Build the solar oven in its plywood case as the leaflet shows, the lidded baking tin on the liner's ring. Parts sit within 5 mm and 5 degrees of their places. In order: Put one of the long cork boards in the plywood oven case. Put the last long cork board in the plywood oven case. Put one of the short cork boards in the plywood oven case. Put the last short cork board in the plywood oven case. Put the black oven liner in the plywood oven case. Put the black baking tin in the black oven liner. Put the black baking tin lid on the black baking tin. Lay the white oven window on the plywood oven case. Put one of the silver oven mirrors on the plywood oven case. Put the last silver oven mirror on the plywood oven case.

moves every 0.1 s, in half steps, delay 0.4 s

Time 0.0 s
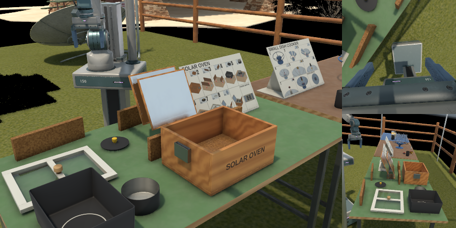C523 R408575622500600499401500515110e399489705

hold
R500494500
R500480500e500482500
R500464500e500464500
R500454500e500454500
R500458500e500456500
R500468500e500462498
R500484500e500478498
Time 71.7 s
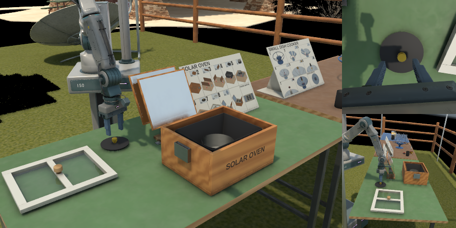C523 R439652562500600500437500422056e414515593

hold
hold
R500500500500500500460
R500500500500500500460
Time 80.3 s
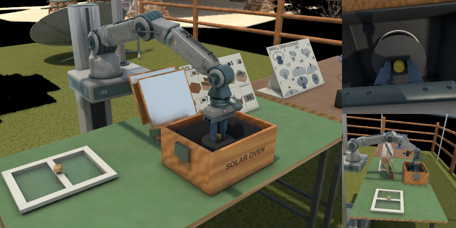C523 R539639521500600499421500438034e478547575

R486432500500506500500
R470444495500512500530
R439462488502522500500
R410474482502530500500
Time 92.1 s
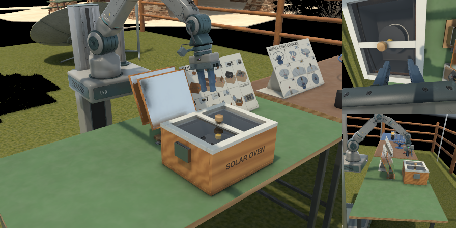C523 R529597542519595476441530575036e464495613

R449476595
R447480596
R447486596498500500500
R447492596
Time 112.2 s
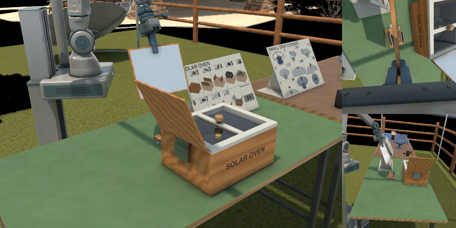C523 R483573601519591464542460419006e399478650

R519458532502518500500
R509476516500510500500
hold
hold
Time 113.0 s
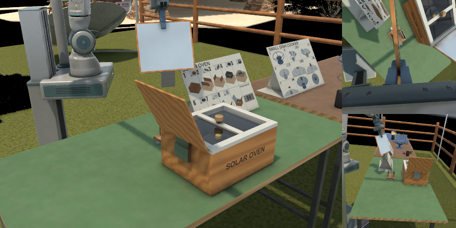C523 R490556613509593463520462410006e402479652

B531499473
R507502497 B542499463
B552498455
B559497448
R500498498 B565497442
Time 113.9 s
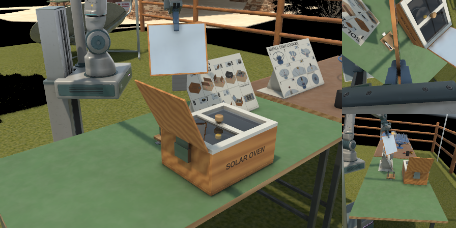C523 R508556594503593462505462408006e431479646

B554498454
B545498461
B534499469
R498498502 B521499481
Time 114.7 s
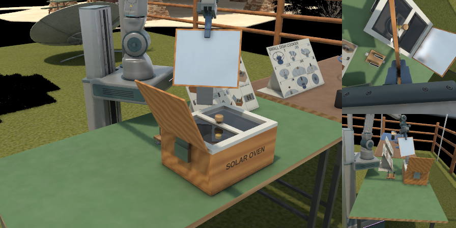C523 R532556556492593463480462410006e469479629

hold
R526500500500510500500 B500500500
R552500503500522500500
R583502502500532502500
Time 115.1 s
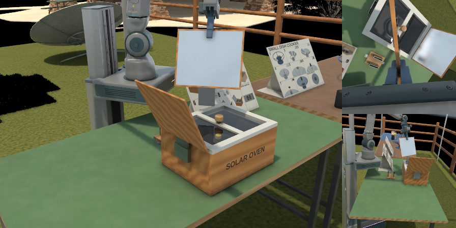C523 R533556556492593463479462410006e470479629

R595502504500536502500
R600504507498538500500
R600506509496536499500
R591508512496532501500
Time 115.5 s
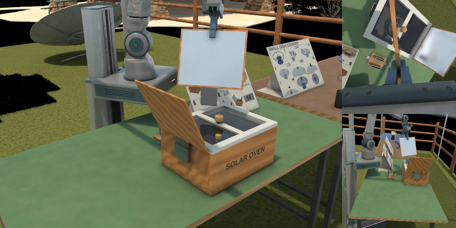C523 R538556556490593464473463411006e476479628

R583510512496528501500
R590514509496530501500
R601518505495532503500
R595520502495530503500
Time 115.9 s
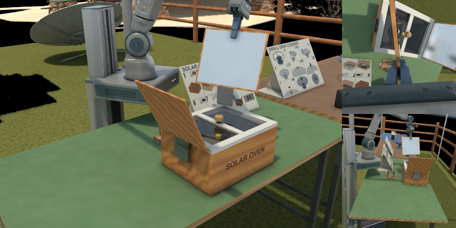C523 R558557557480593468451462422006e499486626

R573518498493524503500
R537506498496514499500
R513500498498504500500
hold
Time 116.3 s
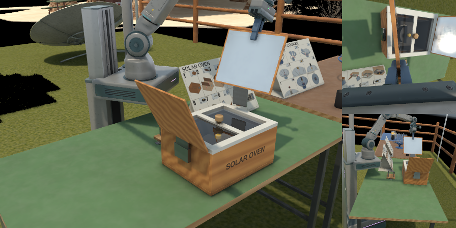C523 R579560560470591472434459437006e525503622

hold
R504516503
R506534503
R504542503
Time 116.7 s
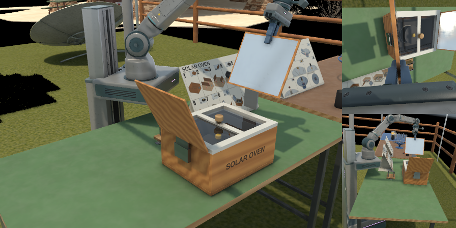C523 R587562559467591473429458444006e530509620

R498536500
R492528497
R491524494
R496518497
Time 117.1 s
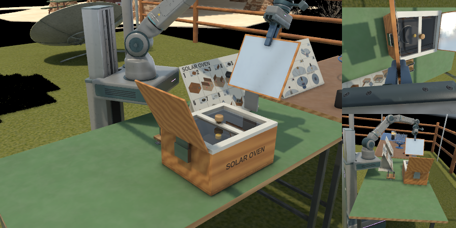C523 R587567560468591473429458444006e531510620

R500514500
hold
hold
R498498500
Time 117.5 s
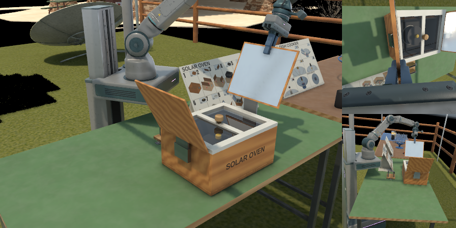C523 R586572559468591473429458444006e531510621

hold
R500502500
R500518500
R500534500
R500538502
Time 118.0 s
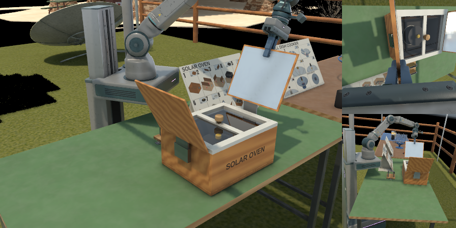C523 R586575559468591473429458444006e531510621

R500532502
R500524502
R500518500
R500510500
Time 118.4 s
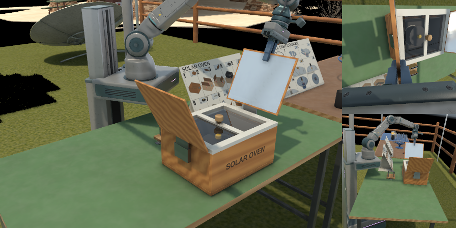C523 R587579559468591473429458444006e532511621

hold
hold
R498500500500500500520
hold
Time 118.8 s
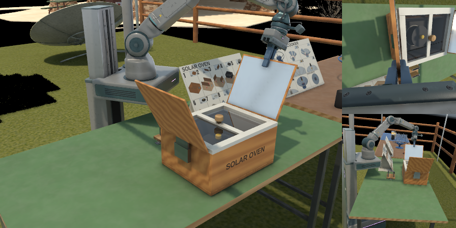C523 R587584559467591473429458444006e533512621

hold
hold
R502496502
R507482505
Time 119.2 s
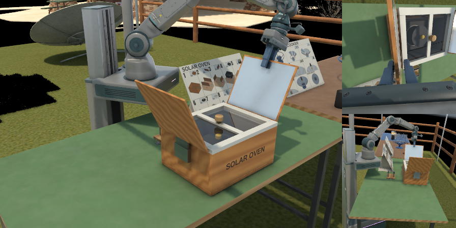C523 R586585559467591473429458444026e533512621

R512464510
R516450513
R518440515500500500540
R516424513500500500540
R511414508500500500540
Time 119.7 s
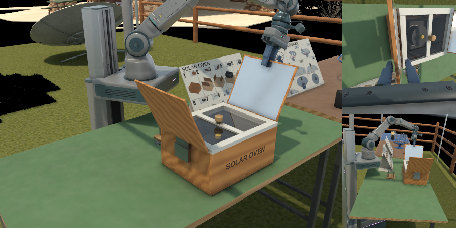C523 R588581560467591473429458444026e533512621

R507420505500502500522
R504440503
R504468503500500500500
hold
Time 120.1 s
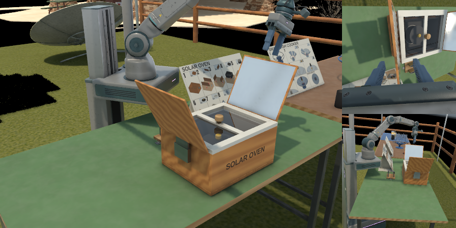C523 R591568563468591473429458444066e533511621

hold
hold
hold
hold
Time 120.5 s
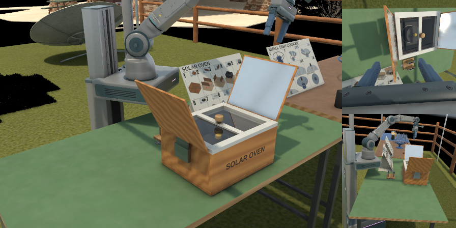C523 R591558563468591473429458444080e533512619

hold
hold
hold
hold
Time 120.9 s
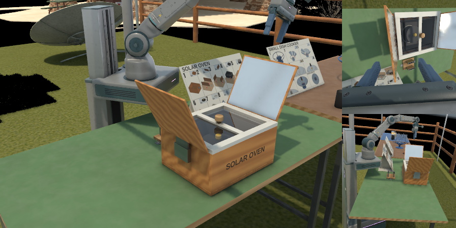C523 R591558564468591473429458444080e533511620

hold
hold
hold
hold
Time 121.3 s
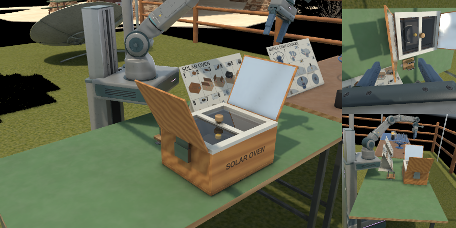C523 R591558564468591473429458444080e533511620

done
